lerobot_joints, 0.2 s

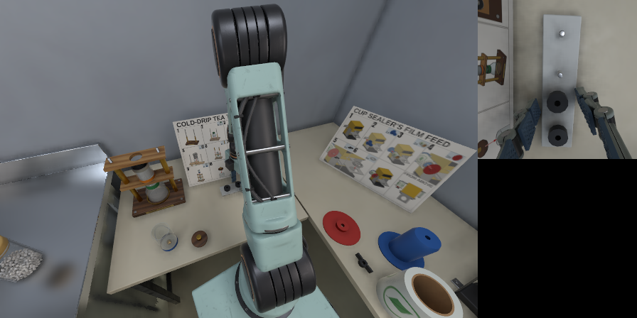R joints 12 29 -8 123 8 29 -124, 407 -129 34, -1 0 -100, -99 -15 0, 56. Torso joints 281. Base. Camera -9 96 669, 61 -34 -71, -48 -88 0
{"j1.pos": 12.2, "j2.pos": 29.0, "j3.pos": -7.7, "j4.pos": 122.8, "j5.pos": 7.7, "j6.pos": 29.0, "j7.pos": -124.2, "grip.pos": 41, "t1.pos": 281.1, "forward.pos": 0.0, "left.pos": 0.0, "turn_left.pos": 0.0}

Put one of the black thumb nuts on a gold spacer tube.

{"j1.pos": 12.2, "j2.pos": 29.0, "j3.pos": -7.7, "j4.pos": 122.8, "j5.pos": 7.7, "j6.pos": 29.0, "j7.pos": -124.2, "grip.pos": 13, "t1.pos": 281.1, "forward.pos": 0.0, "left.pos": 0.1, "turn_left.pos": 0.0}
